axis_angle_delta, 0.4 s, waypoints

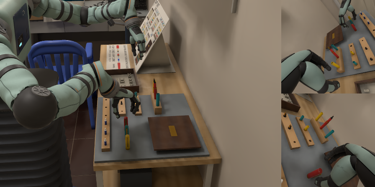R 426 -166 80, 4 2 -100, 91 42 5, 43, tips 13 12 104, 20 67 105, 5 68 105. L 493 122 171, 0 0 -100, -49 87 0, 18, tips 13 -18 104, 13 -61 106, 6 -36 62. Base. Camera 391 -1082 661, 8 87 -48, 100 -9 0

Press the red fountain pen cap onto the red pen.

right position: -0.1 0.0 0.0; rotation: 0.96 -0.29 0.07 0.5; gripper: 4.3; thumb: 0.0 0.1 0.0; index: 0.0 0.0 0.0; middle: 0.0 0.0 0.0
left position: 0.0 0.0 0.0; gripper: 5.0; thumb: 0.0 2.1 0.1; index: 0.4 -2.1 0.0; middle: -0.2 -2.4 3.6
base: 0.1 0.1 0.0
